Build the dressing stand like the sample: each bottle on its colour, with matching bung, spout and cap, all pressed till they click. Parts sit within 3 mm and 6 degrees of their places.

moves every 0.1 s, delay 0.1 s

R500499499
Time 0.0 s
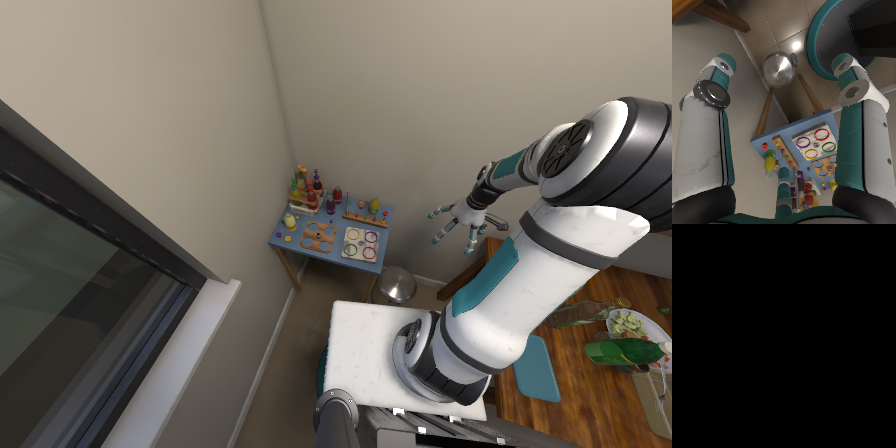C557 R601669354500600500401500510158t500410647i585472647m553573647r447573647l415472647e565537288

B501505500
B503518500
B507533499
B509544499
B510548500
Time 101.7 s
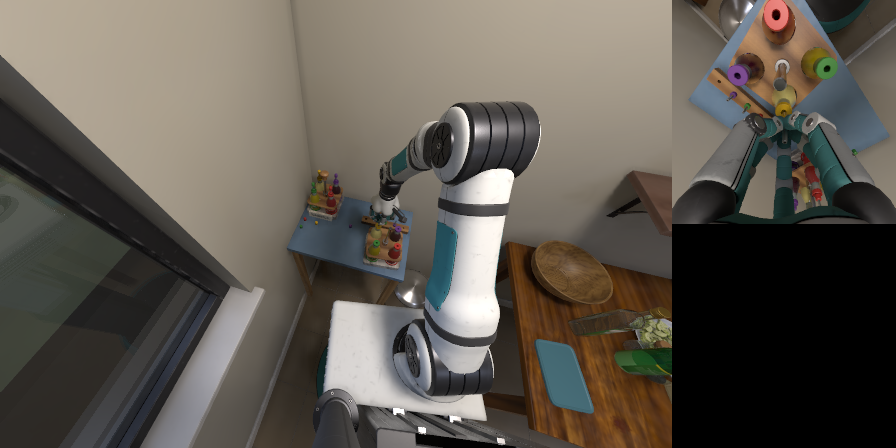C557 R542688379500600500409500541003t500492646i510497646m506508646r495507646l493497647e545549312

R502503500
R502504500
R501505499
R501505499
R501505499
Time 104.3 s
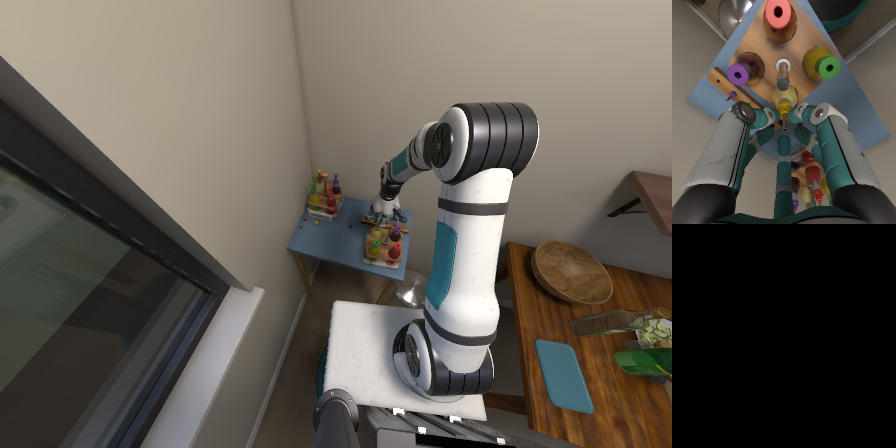C557 R543687380500600500408500540027t500479646i520494647m512517647r488517647l480493647e545549311

R504487516500488500500
R505501522500484500500
R506514526500482500500
R506527528500481500500
R506535527500480500500
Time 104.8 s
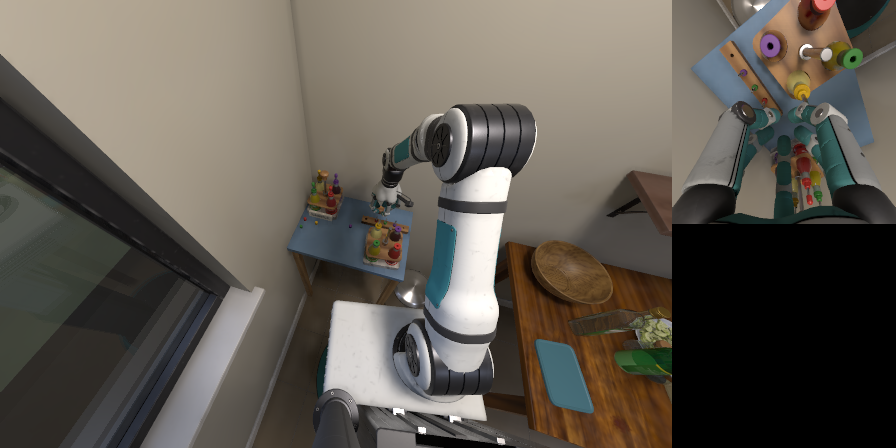C557 R544684390500600500401500517027t500479646i520494647m512517647r488517647l480494647e546552315

R505542526501481500500
R505545524501483500500
R504545518501486500500
R503541513501490500500
R502531507501494500500
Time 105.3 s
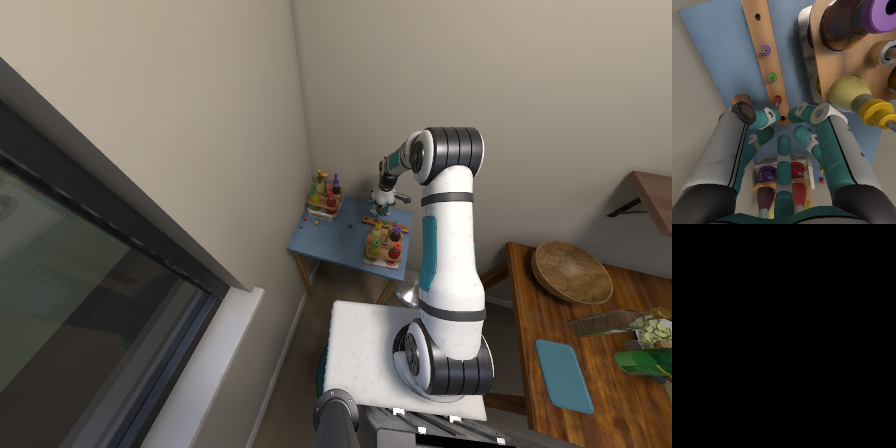C557 R547706403500600499401500484027t500479646i520494647m512517647r488517647l480494647e547571331

R502520502
R501509500
R501503499
hold
hold
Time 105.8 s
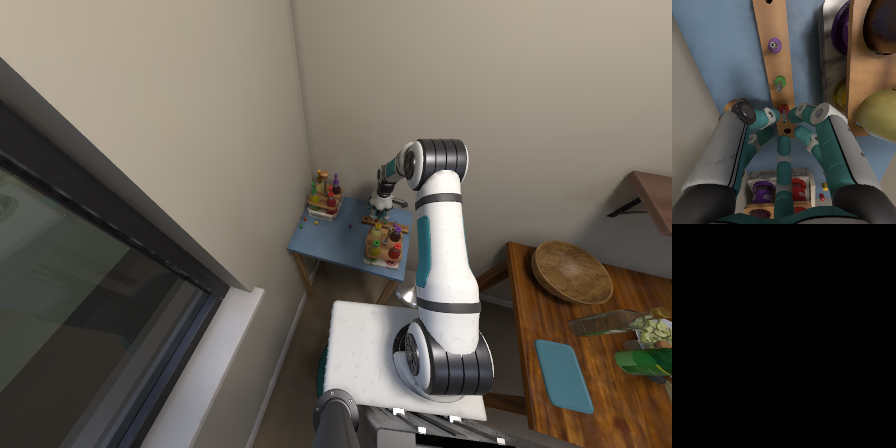C557 R547716405500600500402500479027t500479646i520494647m512517647r488517647l480494647e547579335

R501511499t500501500i498500500m499498500r501499500l502500500
R501522499501500500500t500504500i495501500m497496500r503496500l505501500
R501524498t500504500m497496500r503496500
R501516499t500504500i495502500m497495500r503496500l505502500
R501508499t500504500i495502500m497495500r503495500l505502500
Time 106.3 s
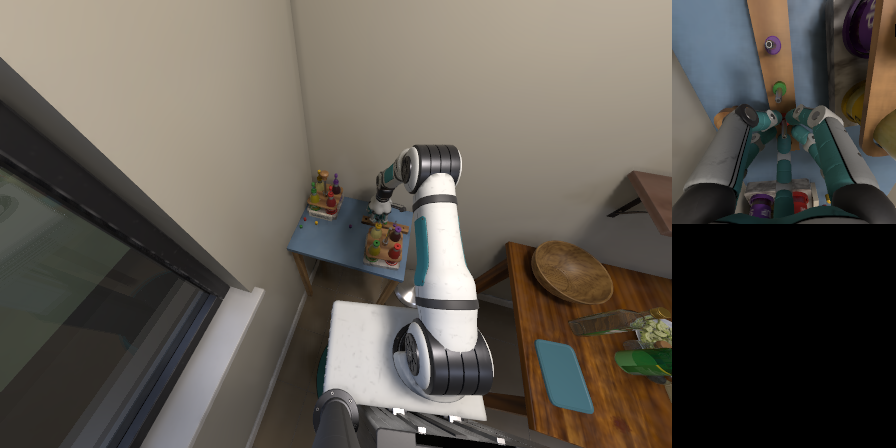C557 R547725405500600500402500479019t500483646i516494647m510514647r490514647l484494647e547584337

Rt500504501i495502500m496495500r503495500l505502500
Rt500504501i495502500m496495500r503495500l505502500
Rt500505500i494502500m498498500r504495500l506502500
Rt500507499i494502499m499499499r501499499l501501499
Rt500505497i494502496m495493495r504494496l507502496
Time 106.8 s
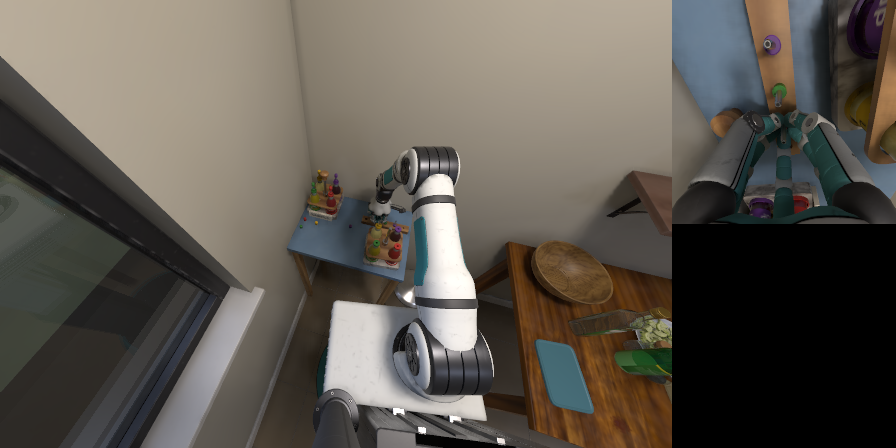C557 R547726405500600501402500479009t500488648i511496648m507510648r493510649l489496649e547586338

Rt500506495i490503493m493490493r507491493l511503493
Rt500505496i491502494m493490494l510503495
Rm494493495r505493495l507503495
R501499499t500505497i492503495m494493495r505493495l508504495
R501494499t500506496m493492494r506492494l509504494
R501485499t500507496i490504494m493491494r506491494l510504494
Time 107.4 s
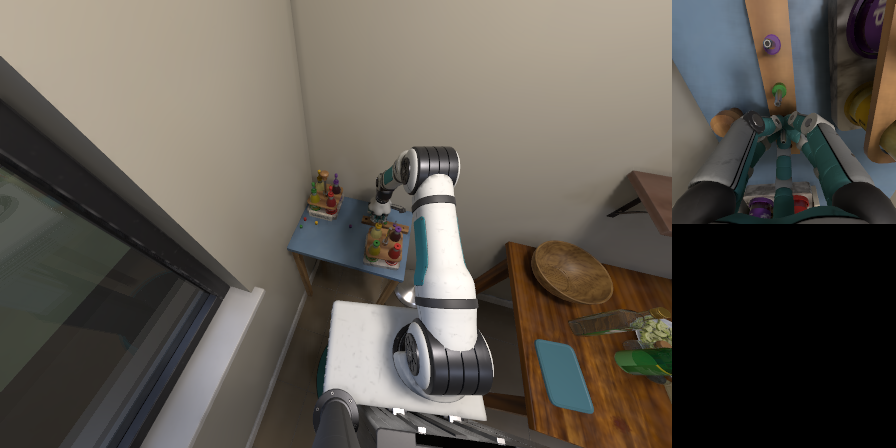C557 R547726405500600500402500479003t500490646i509497646m505507646r494507646l491497646e547586338

R502471498t500508496i489504493m492490493r507490493l512504493
R503459496i488504492m491489492r508489492l513505492
R508452490t500509495i487505491m491488491r509489491l514505491
R513451484t500510494i485505490m490487490r509488490l515506490
R519454474i484505489m489486489r510487490l516506489
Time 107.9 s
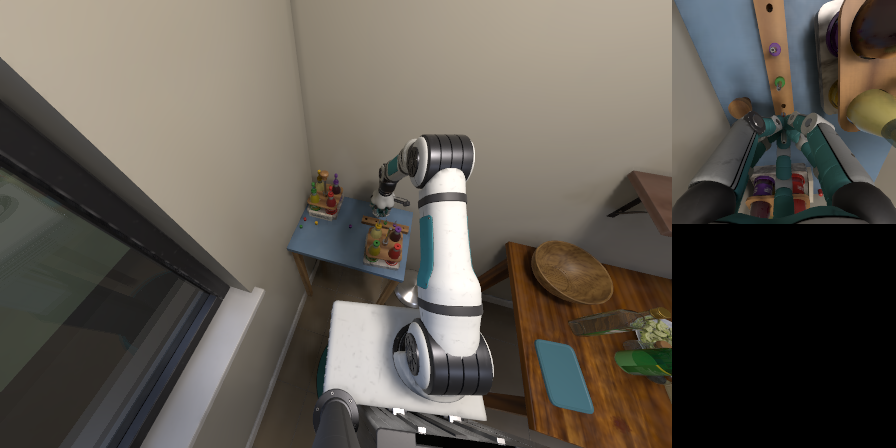C557 R549710404500600501402500479002t500491646i509497646m505507647r494507646l491497646e548573332

R523459466t500511493i483506488m489485488r511486489l517507488
R523465459t500512493i482506487m488484486r511485488l518507487
R520469455t500512492i481507486m487483485r512484487l519507486
R515473452
R511478451
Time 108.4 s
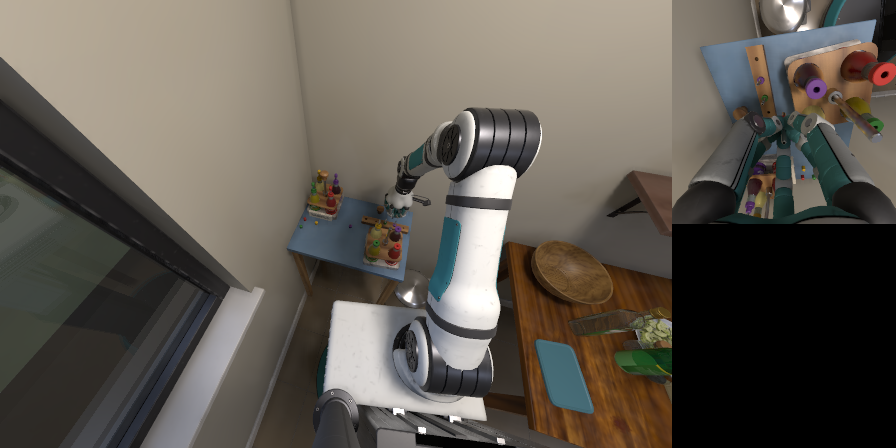C557 R559689386500600501402500479002t500491646i509497646m505507646r494507646l491497646e552552315

R505485450
R501493451
R497501458
R495508466
R495513476
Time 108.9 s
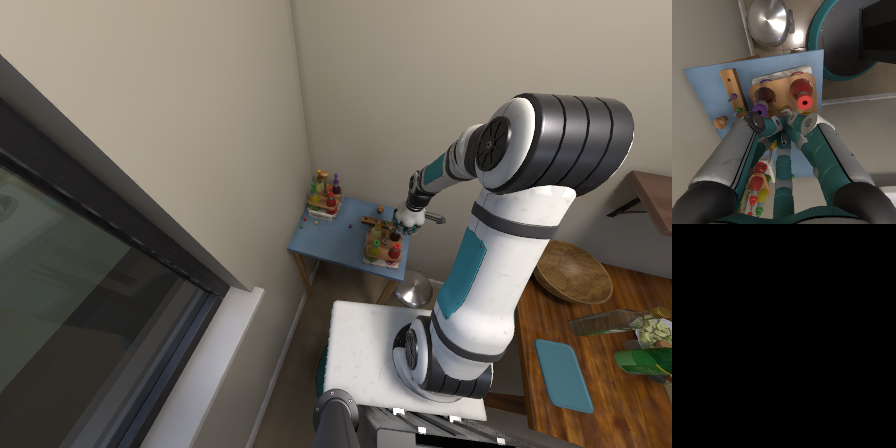C557 R561683362500600501402500479002t500491645i509497646m505507646r494507646l491497646e553540299

R497514484i480507485m487482485r512485487l519508486
R499509492
hold
hold
hold
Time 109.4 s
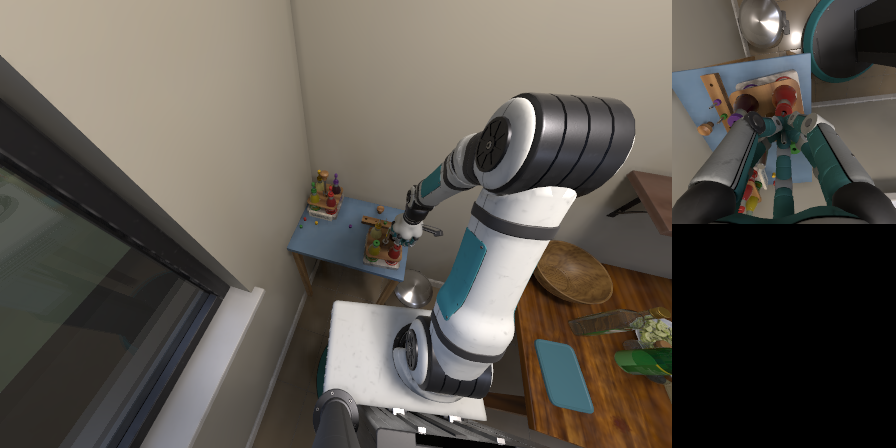C557 R559688354500600501402500479002t500491645i509497646m505507647r494507646l491497646e552540299

R500500499
R500501500499500500500t500511494i479507485l519509487
R500502500
R500504499
R501505499
R501505499
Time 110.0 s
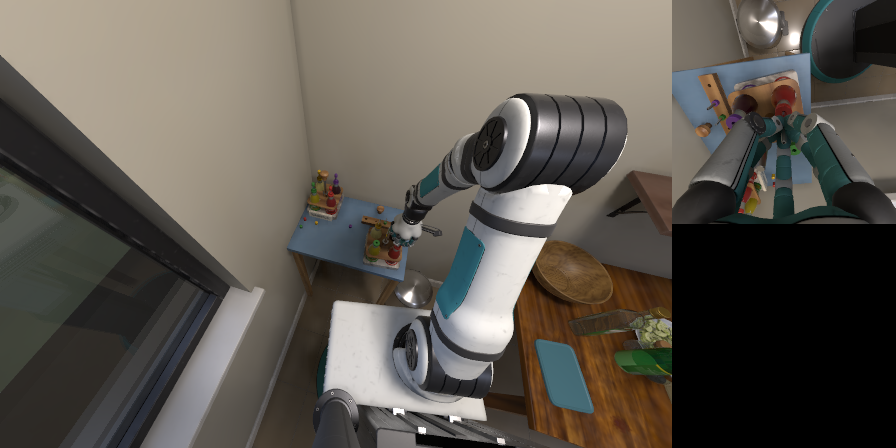C557 R559690354500600499402500479002t500491646i508497646m505507647r494507646l491497647e552541300

R501505499
R501505499
R501505499t500511493i479506484m487482484r512485488l518509486
R501505498
R501505498
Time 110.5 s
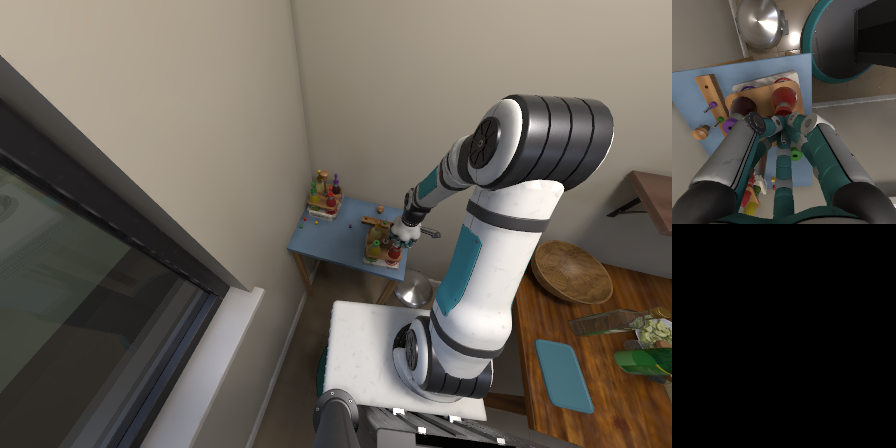C557 R559693355500600500402500479002t500491646i508497646m505507647r494507646l491497647e553543303

R501505499
R501506499t500513491i481507486m487482485r513483485l520507485
R501508498
R501508498
hold
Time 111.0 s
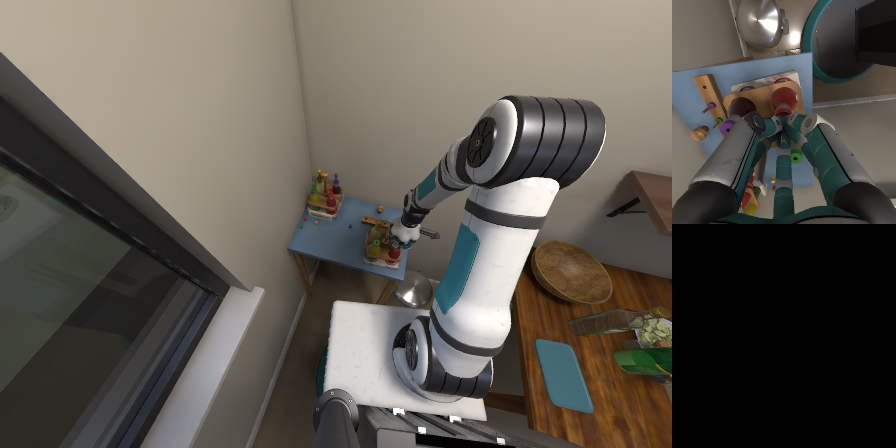C557 R559694355500600500402500479002t500491646i508497646m505507646r495507646l491497646e553544305

R501500499
hold
hold
R501500499
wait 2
R501499498t500511492i483506487m488484486r511485487l518506487
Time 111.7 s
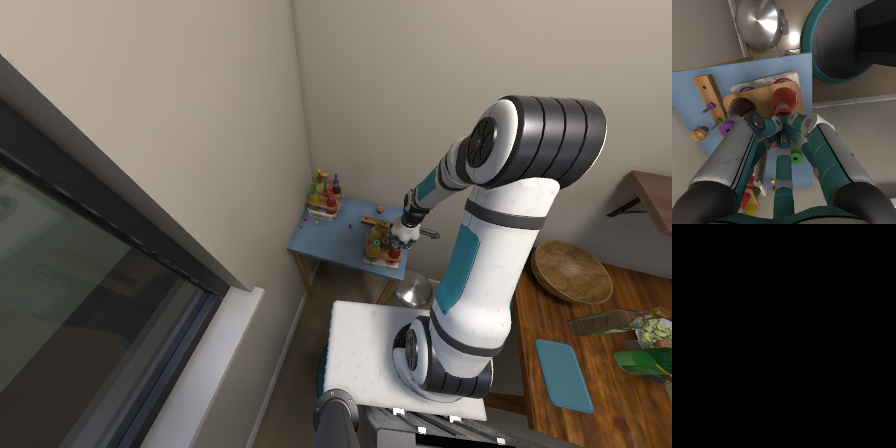C557 R559694355500600499402500479002t500491645i509497646m505507647r495507646l491497646e553543304

Rt500503496i493503493m495493493r505494493l508503493
Rt500493500i506499499m503505499r497505499l495498499
R501498499t500489502i511497501m507510501r493510501l489497501
Rt500489502i512497502m508511502r493511502l488497502
R501496499t500494501m505508501r495507501l492498501
R501491499i503499500m502503500
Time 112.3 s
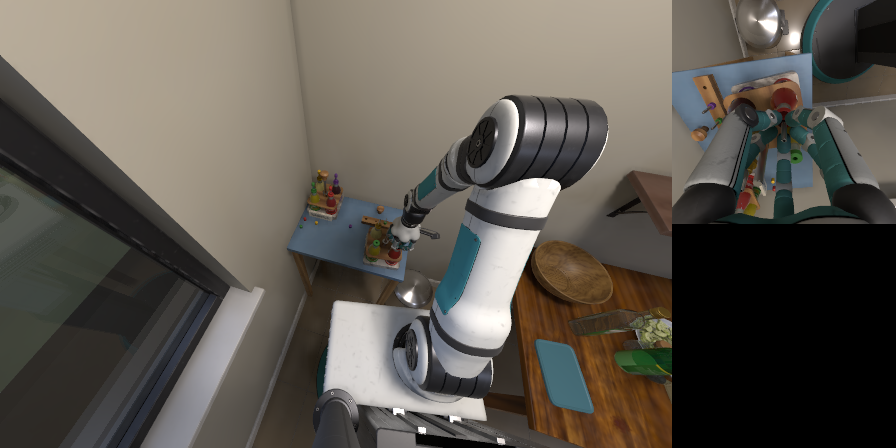C557 R559694354500600500402500479021t500480647i517494646m511514646r489515646l483494646e553543304

R501484499
R501476502i499500500
R502472507500502500500l501500500
R504474515500503500500
R506480523500505500500
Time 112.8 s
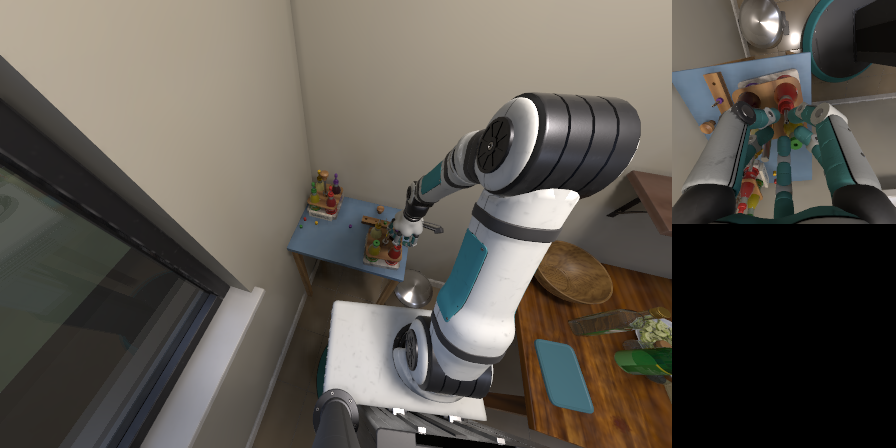C557 R559685356500600500402500480027t500479647i520493646m512517646r487517646l480493646e552539297

R508491531500506500500
R509503536500507500500
R510516539500508500500
R510526539501508500500
R509533539501508500500
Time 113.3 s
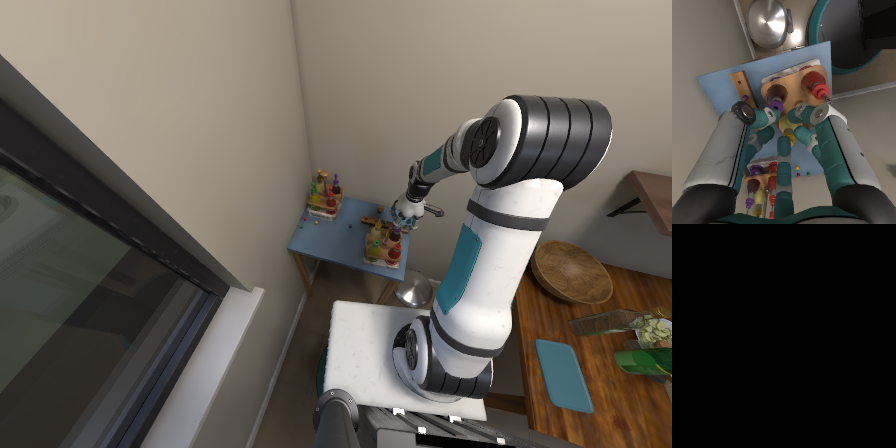C557 R563683373500600499400500492027t500479647i520494646m512517646r487517646l480494646e554544305

R509537538501508500500
R509540537501508500500
R508541533501507500500
R506539526501506500500
R505535519501504500500
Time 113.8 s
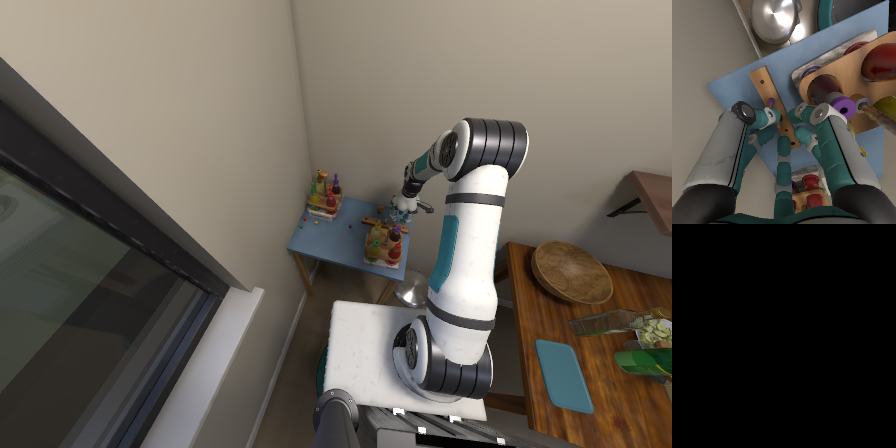C557 R567703393500600499400500506027t500479647i520494646m512517646r487517646l480494646e557564326

R503528510
R502520504501501500500
R501510500
hold
R500499499501500500500
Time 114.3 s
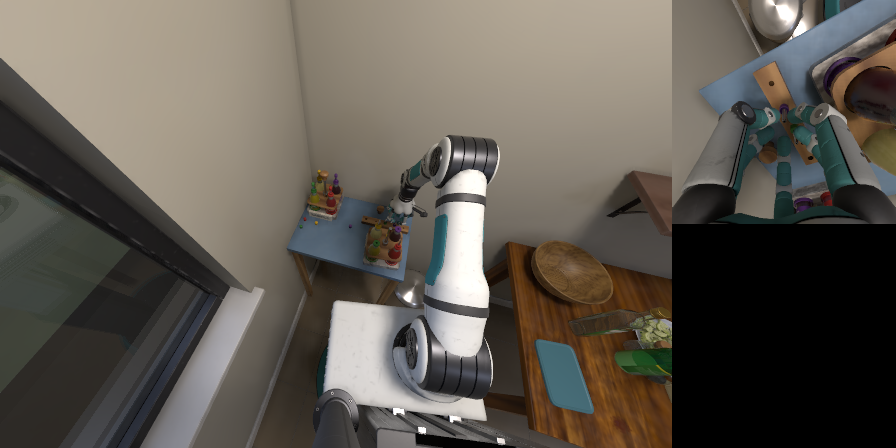C557 R568716399500600499401500510027t500479647i520494646m512517646r487517646l480494646e559576333

hold
R501501499t500502500i499500500m499499500l501500500
R501511499t500505500i496501500m497496500r502497500l504501500
R501522499
R500523499t500505500i496502500m497496500l504502500
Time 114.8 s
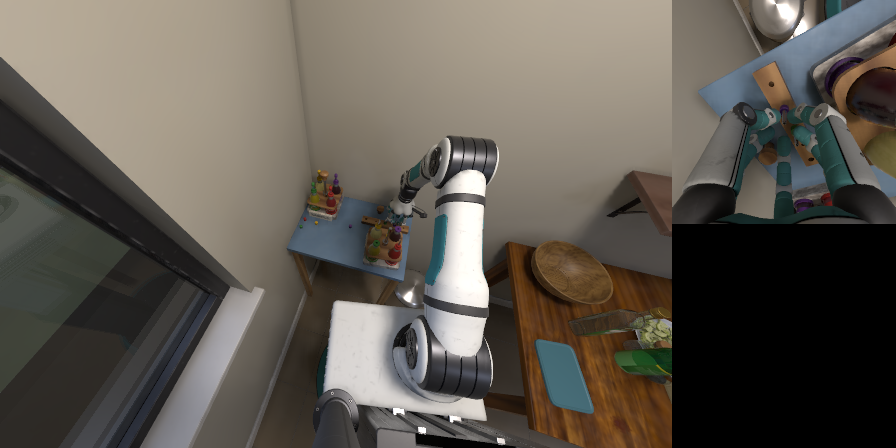C557 R569718399500600500401500510024t500481647i519494646m512516647r488517646l481494646e559577334

R500517499t500505500i495502500m497496500r502497500l504502500
R501508499t500505500i495502500m497496500r502497500l504502500
R501503498t500505500i495501500m497496500r502497500l505501500
Rt500505500i495502500m497496500r503496500l505501500
Rt500501500i496501500m500499500l505501500
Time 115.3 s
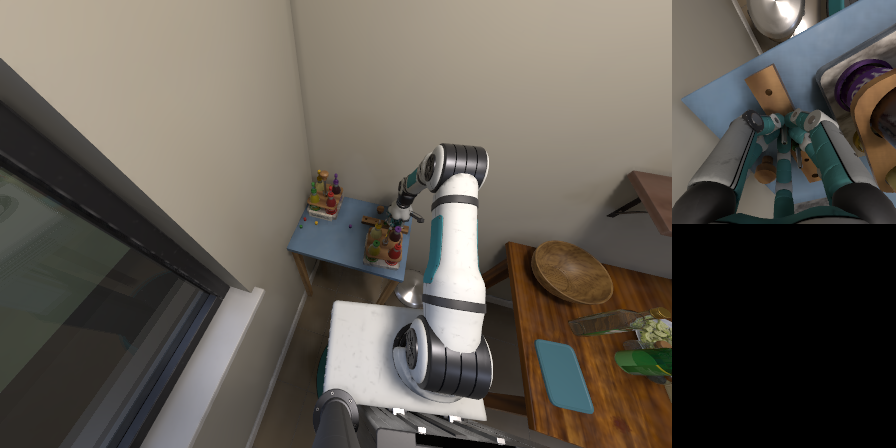C557 R569726399500600500401500510011t500488647i512496647m507511647r491513646l487496647e559583336

Rt500500499i499500499r503496500l501500499
Rr503496500
Rr503495500
Rt500505497i492502496m496494496r503496496l507502496
Rt500507496i489504494m494492494r505494494l510504495
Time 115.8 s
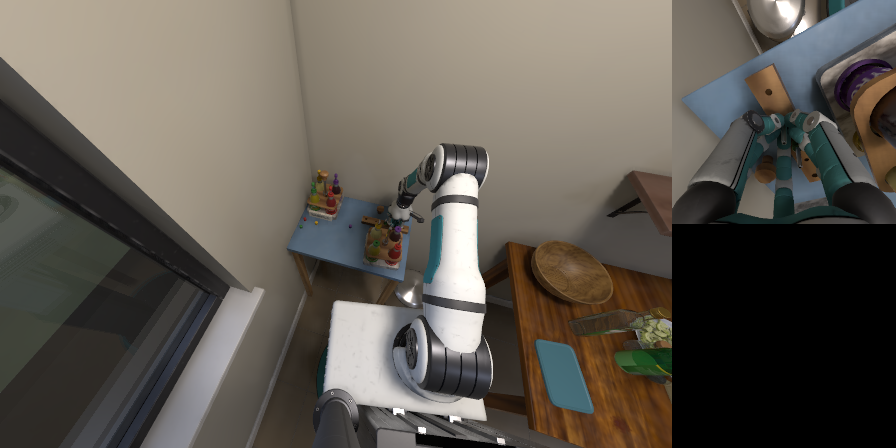C557 R568726399500600500401500510009t500488647i512496647m508510647r493509648l488496647e559583336

R501499499t500507497m494492495
R501493499i491503496m496494497l507502497
R500485499i492503496m495494496r504495496l508502496
R500472498t500506497i491503495m495493495r505493496l510502495
R500461497500501500500t500507496i490503494m494491494r505492495l511503494
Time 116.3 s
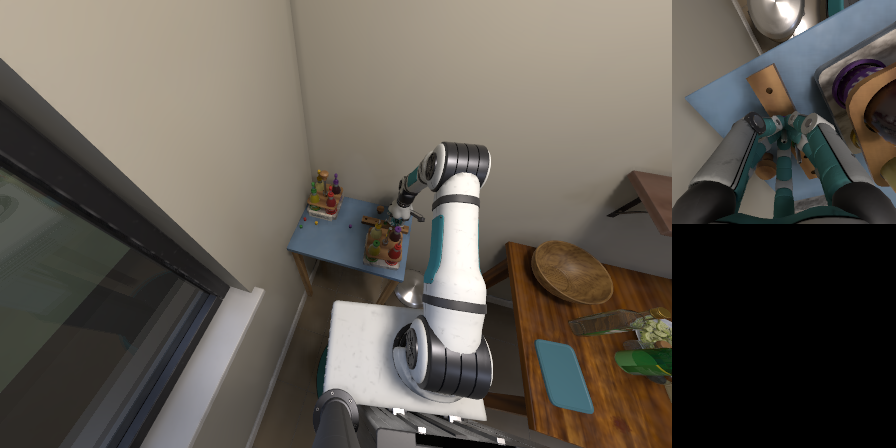C557 R568723399500600500401500510004t500491646i509497646m506508646r494508645l491498646e559581335

R499453491500504500500t500508495i488504493m493490493r506491494l512503493
R497449485500507500500t500509495i487504492m492489492r507491493l513503492
R495449477500511500500t500509494i486505491m492488491r507490492l514504490
R494452471500514500500t500510493i485505490m491487490r508489491l516504489
R493460467500516500500t500511493i484506489m490486489r508488490l517504488
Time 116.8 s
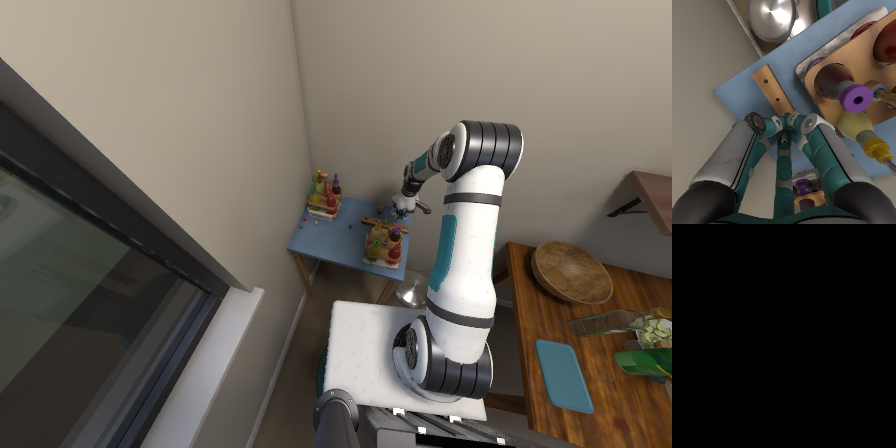C557 R567700393500600501402500520003t500491646i509497646m506508646r495508646l491498646e557562324

R492469466499516501500i482506487r510486489l517505488
R493482469499515501500t500512492i481506486m489485487r510485488l518506487
R495493475499512500500t500513492i480506485m488484486r511485487l519506486
R497503482499508500500
R498508489499505500500
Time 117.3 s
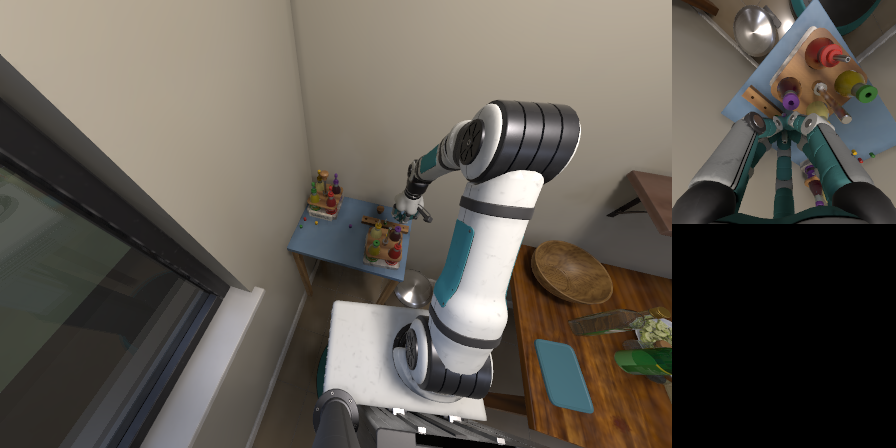C557 R563686378500600501411500546003t500492645i509497646m506508646r495508646l491498646e554547310

R499506494
hold
hold
hold
R501500499
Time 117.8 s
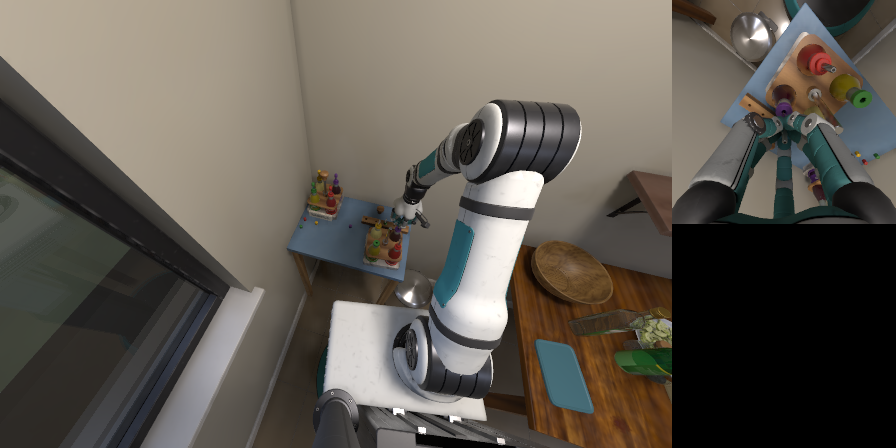C557 R562688375500600500413500549003t500492645i509497646m506508646r495508646l491498646e554548309

R502501499500500501500
R502502498
R501504498
R500505498
R500505499
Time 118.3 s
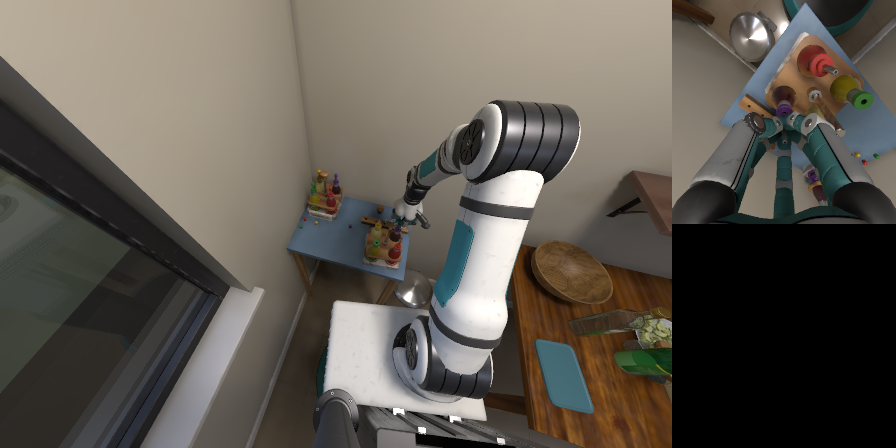C557 R563690374500600500413500549003t500492645i509497646m506508646r495508646l491498646e554548310

R501505499
R501505499
R501505499
R501505499
R501505499
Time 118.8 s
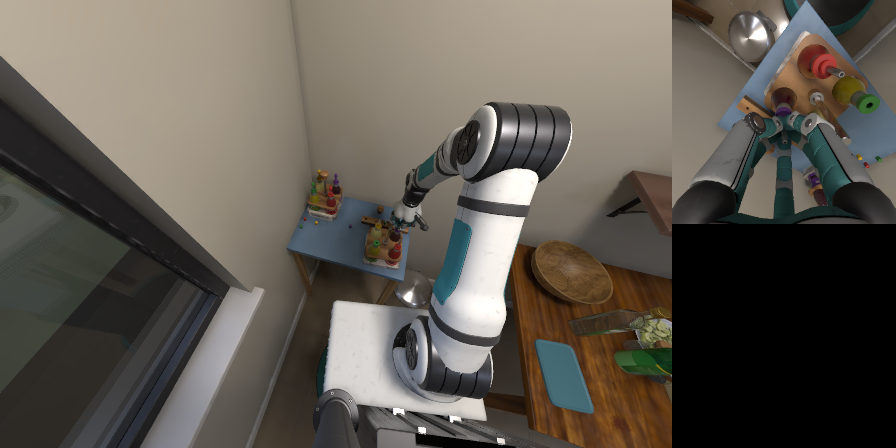C557 R563693374500600500413500549003t500492645i509497646m506508646r495508646l491498646e555550312

R501505499
R501506498
R501508498
R501508498
hold
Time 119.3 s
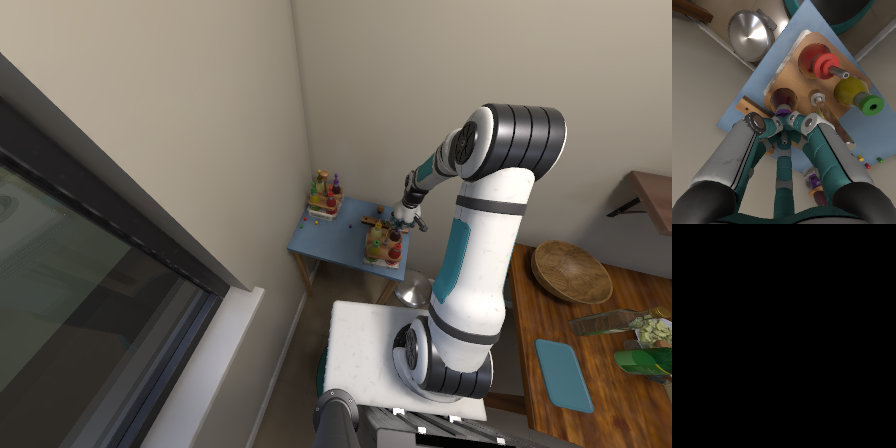C557 R563694375499600500413499549003t500492645i509497646m506507646r495508646l491498646e555551314

hold
R501503498t500512492i481507487m488485487l519505487
R501499498t500505495i489504492m494492492r505492492l510502492
R501498498t500494499i503499498m502503498r498502498l497498498
Rt500488501i511497500m506509501r493508501l489496501
R501497498t500488502i512496501m507510502r493510502l488496502
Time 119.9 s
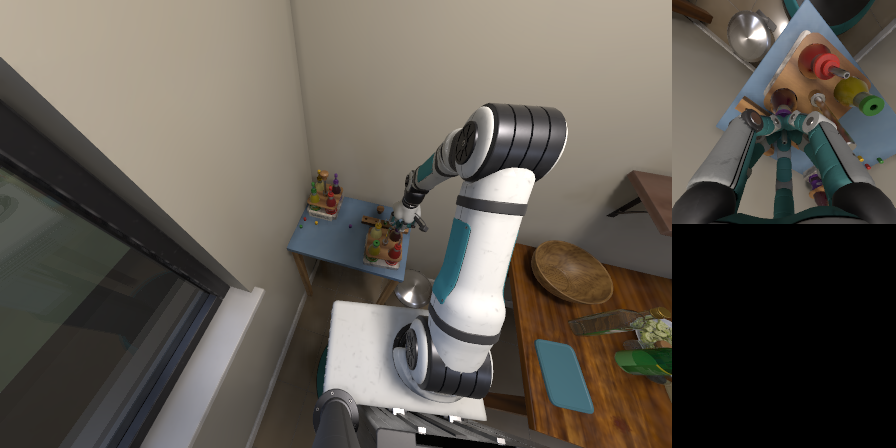C557 R563694374499600500413500549007t500488644i510496645m507509644r494509644l490497644e555551313

R501496498
R501490499t500498501i504499501m502503501r498503501l497499501
R501484499
R500479501
R500478504500499500500
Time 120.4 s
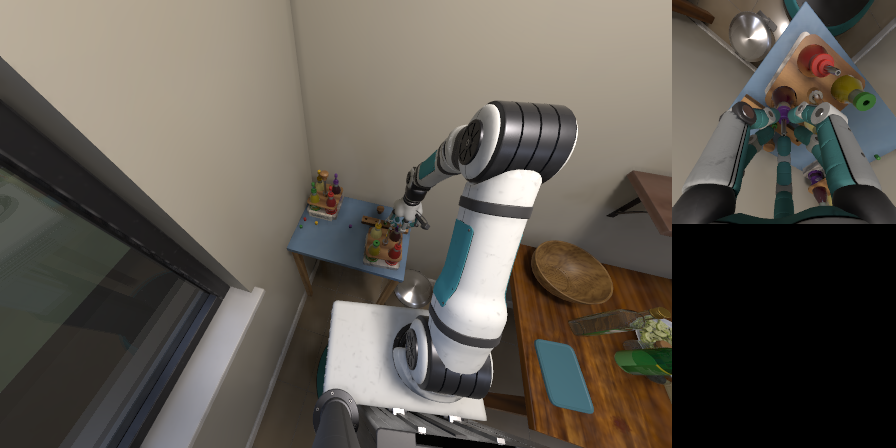C557 R563689374500600500413500549027t500479647i521493646m513517647r488517646l480494647e555548311

R499480510500498500500
R498485515500497500500
R497494521500495500500
R496505525500494500500
R496519527500494500500
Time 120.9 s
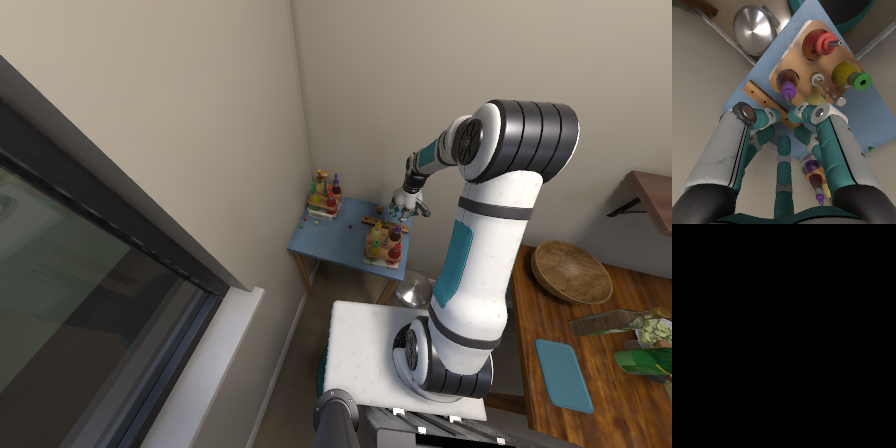C557 R561683383500600500410500544027t500479647i521493646m513517647r488517646l480494647e553547310

R496532527501495501500
R496542526501495501500
R496547525501494500500
R496548522501495500500
R497545518501496500500
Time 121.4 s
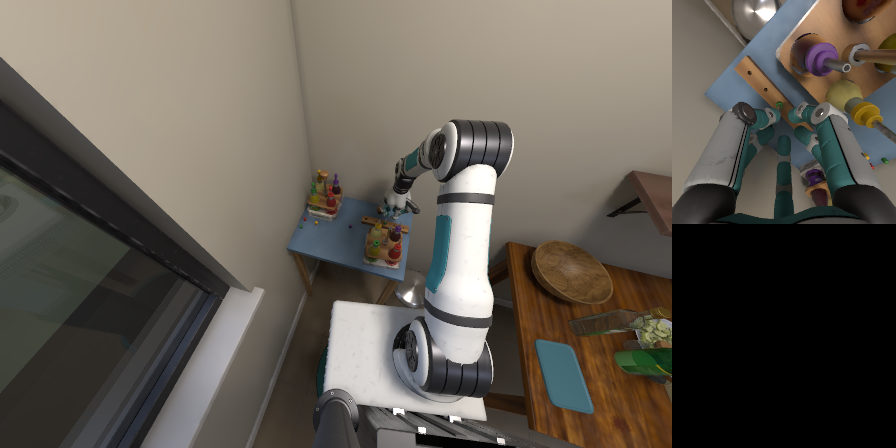C557 R559703397499600499406500534027t500479647i521493646m513517647r488517646l480494647e553564325

R499534511501497500500
R500522506
R500510503501499500500
hold
hold
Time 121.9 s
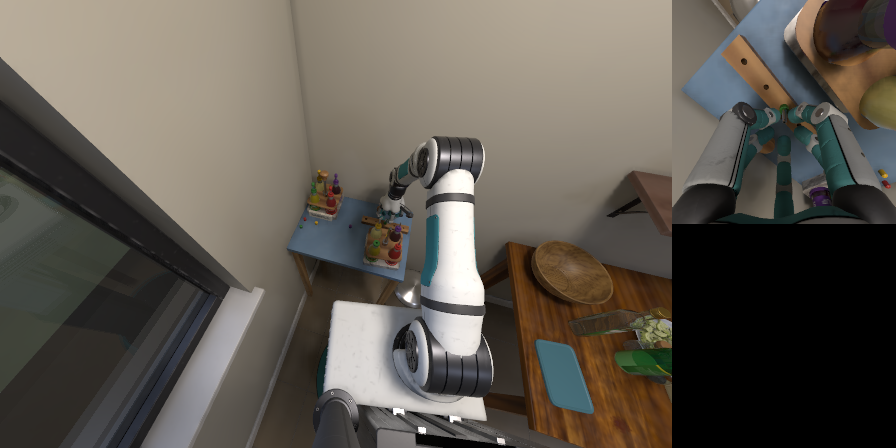C557 R558716402499600500405499531027t500479647i521493646m513517647r488517646l480494647e553577334

R501499498
R501501498t500502500i499500500m499499500r501499500l502500500
R501511498t500505500i496501500m497496500r503496500l505501500
R500522499t500505500l505502500
R500523499500500499500t500506500i496501500m497496500r503496500l505502500
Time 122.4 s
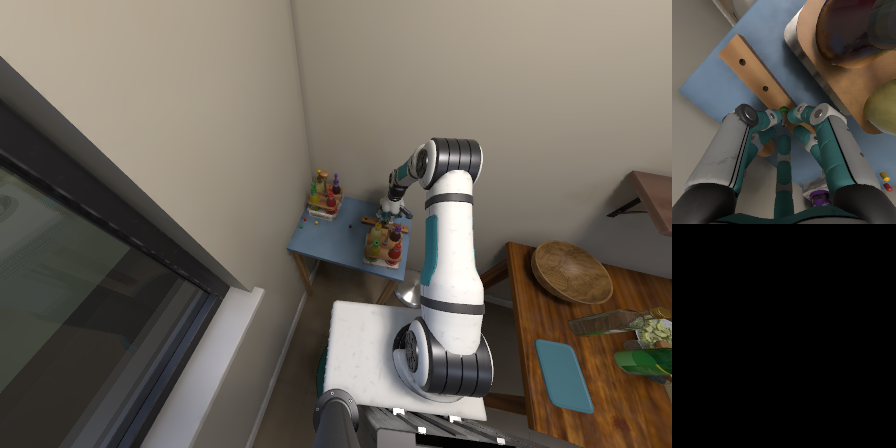C557 R558720402499600500405499531021t500482647i519494646m511515647r489515647l483494647e553579335

R501518499t500506500i496502500m497496500r503496500l506502500
R501509499t500506500i496502500m497496500r503496500l506502500
Rt500506500i495502500m497495500r503496500l506502499
Rt500501500i495501500m499499500r500499500l501500499
Rt500500499i495501500l501500499
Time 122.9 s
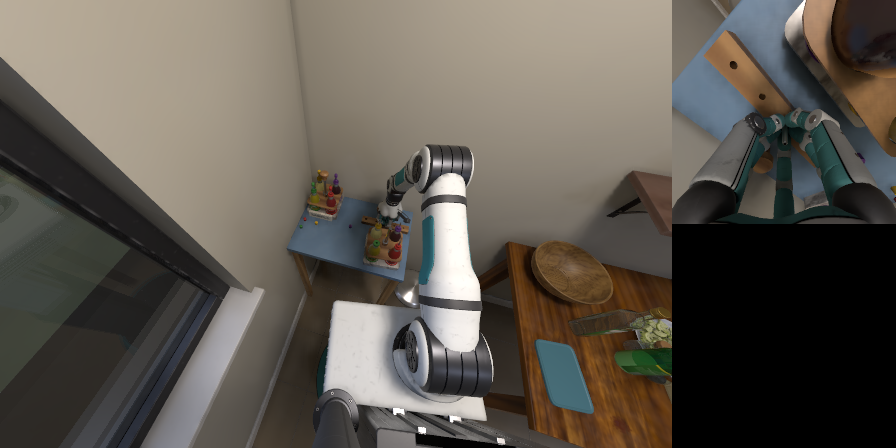C557 R558726402500600500405500531010t500489648i513496647m508511648r492511648l488497648e553584337

Ri494502500
Rt500503499i498501499m498497499r501498499l503500499
Rt500508496i491503494m494491494r506492495l510503494
Rt500508496m494491494
hold
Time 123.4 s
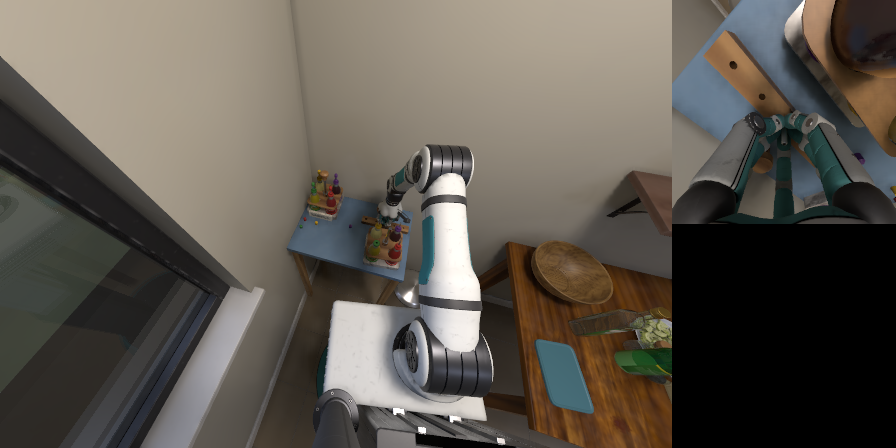C557 R558726402500600500405500531007t500490647i510497647m507510647r493510647l489497647e553584337

R500499498l507502497
R501494498t500506497i493502496r504494496l507502496
R501485498t500507496i492502495m494493495r505493495l509503495
R500471498i491503494m493492494r506492494l510503494
R499460497t500508495i490503493m493491493r507491493l511503493
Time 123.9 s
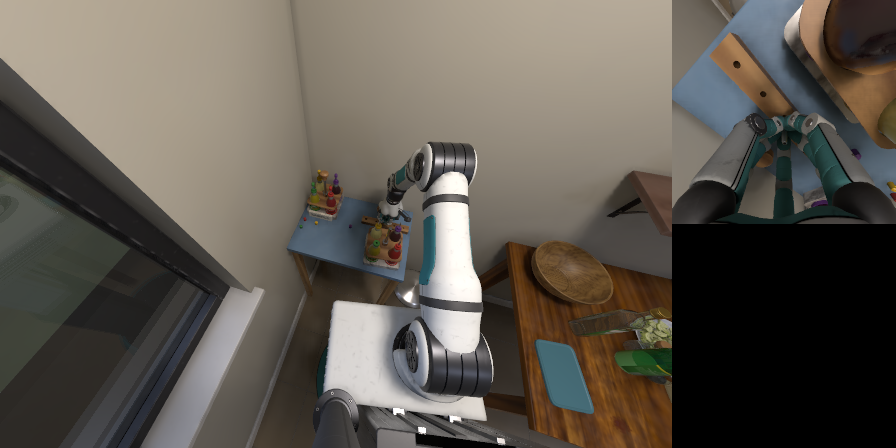C557 R558722401500600500405500531004t500492646i509497646m506508646r494509646l491497646e553582336

R498451492t500509495i488504493m492490493r507490493l512504493
R495448486500499500500t500510494i487504492m491489492r508489492l513504492
R492448479i486504491m490488491r509488491l514505491
R489450473499498501500t500511493i485505490m490487490r510487490l516505489
R488452469499498501500t500512493i484505489m489486489r510486489
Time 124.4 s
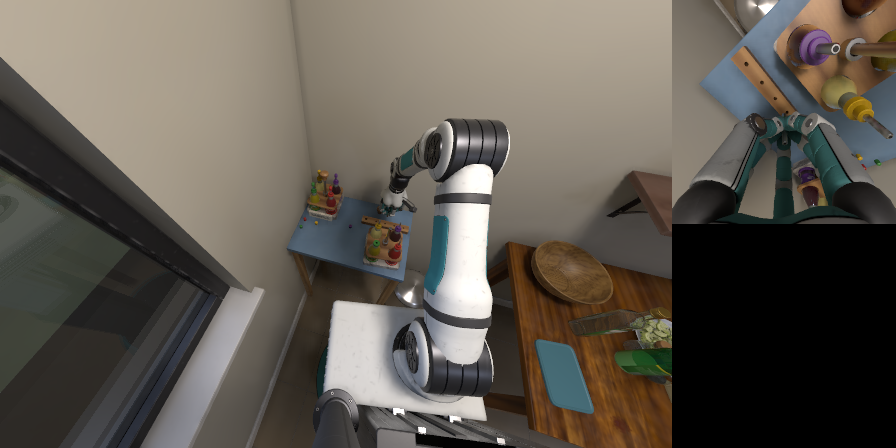C557 R555696395500600501405500530003t500492646i508498646m506508646r494508646l491498646e551563325

R487455467500498500500t500512492i483505488m488485488r511485488l518506488
R486461465500497500500t500513492i482506487m488484487r512484487l519506487
R485469465499497500500t500513491i481506486m488483486
R486482466l519506486
R486494466499498500500
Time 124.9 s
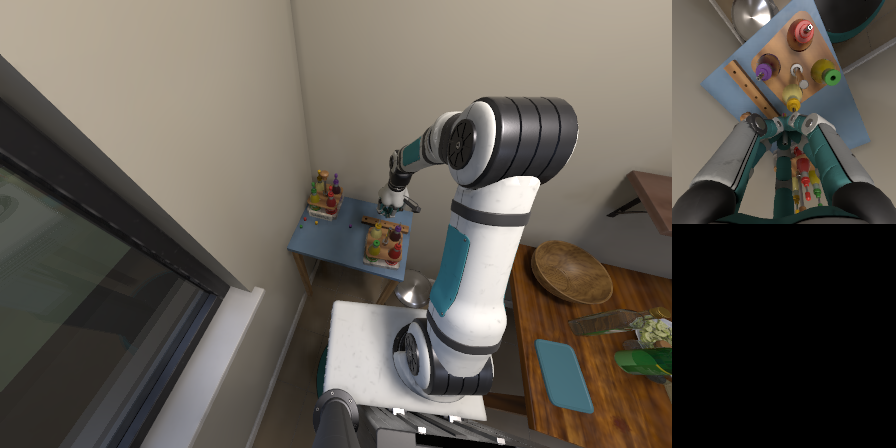C557 R547676378500600501403500525003t500493646i509498646m506508646r494508646l491498646e547544305

R487506466499497501500t500511493i484505489m489485488r510486489l516505489
R487515467t500509495i487504491m491488491r508489491l513504491
R488520471500498500500
R490522476
R494520483
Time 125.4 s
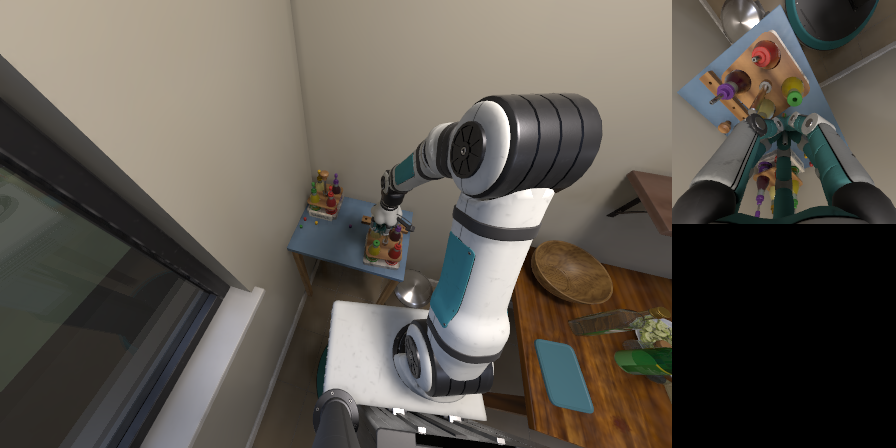C557 R540682362500600501402500522003t500493646i509498646m506508646r494508646l491497646e544540298

R497516489
R499509494500499501500
hold
hold
hold
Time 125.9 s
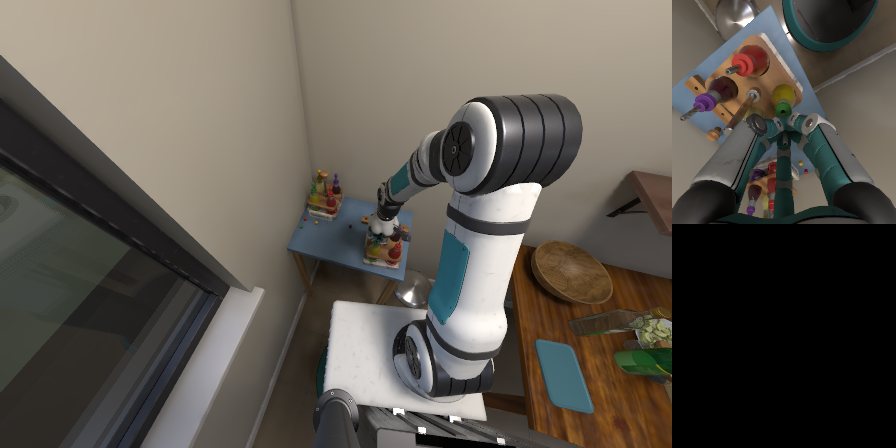C557 R538689358500600500402500521003t500493646i509498646m506508646r494508646l491497646e543541301

R502499499
R502500499499500500500
R502502499
R502504499
R502504499
R501504498
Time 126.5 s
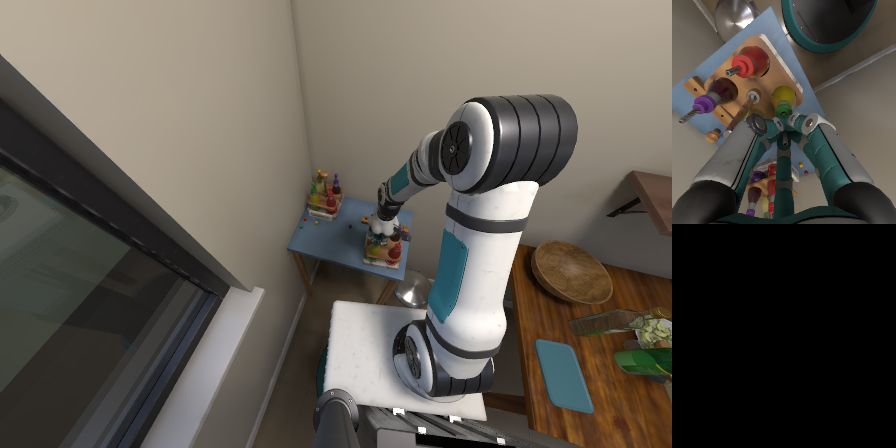C557 R539690358500600499402500521003t500493646i509498646m506508646r494508646l491497646e543542302

R501505498
R501506499
R501505499
R501505499
R501505498
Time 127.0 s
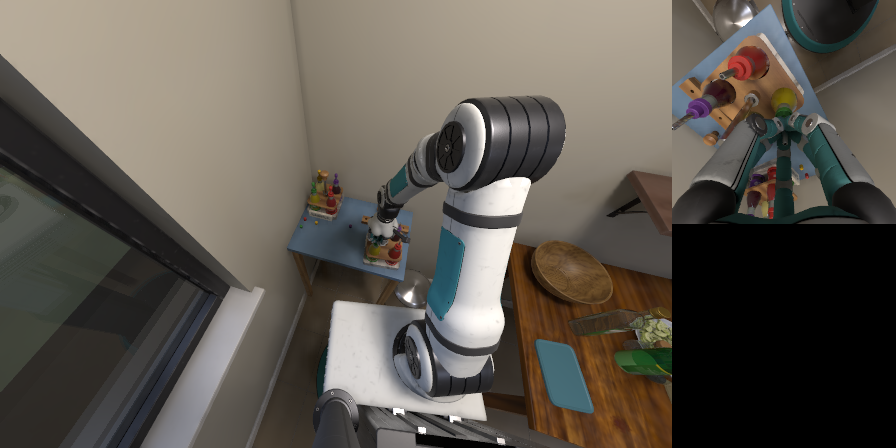C557 R539693358500600499402500521003t500493646i509498646m506508646r494508646l491498646e543544304

R501505499
R501505498
R501507498t500511493i484504489m490486489r510486489l516505489
R501508498t500512492i482505488m489484487r511485488l518505488
Rt500513491i481505487m488483486r512484487l519506487
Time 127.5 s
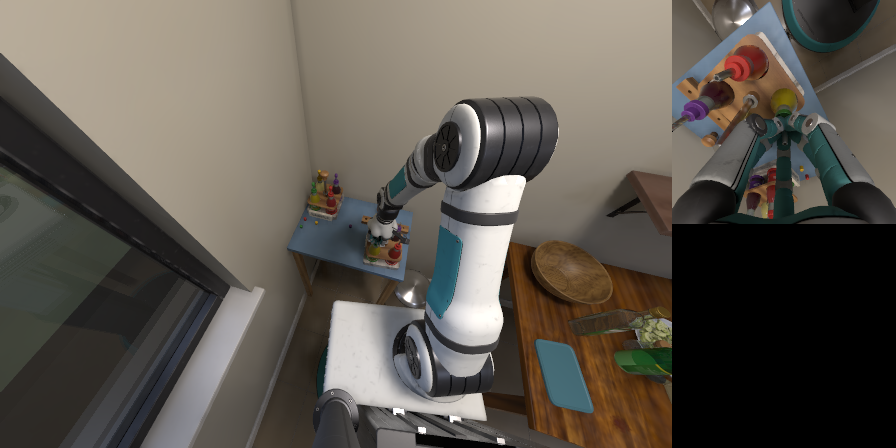C557 R539694359500600500402500521003t500493646i509498646m506508646r494508646l491497646e543545306

hold
hold
R502502498t500512492i482505487m488484487l518506487
R502498498t500505495i491503492m494491492r507492492l510503492
R501497498t500493499i504498498m502502498r499502498l497499498
Rt500487501i511496501m506509501r494508501l489496501
